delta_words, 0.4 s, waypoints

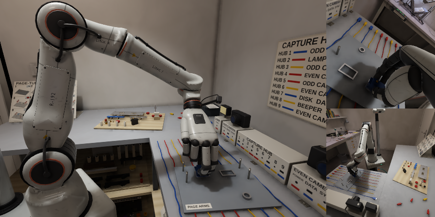R 132 333 458, 0 100 -1, 9 -1 -100, 15, tips 21 47 176, 33 83 178, 9 83 178, -14 60 79, -31 60 72. Base. Camera 380, 0 27 96, 100 0 0

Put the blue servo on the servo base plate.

R right 0 open 5t500497500i500503500m500502500r500500500l501500500 B500500500
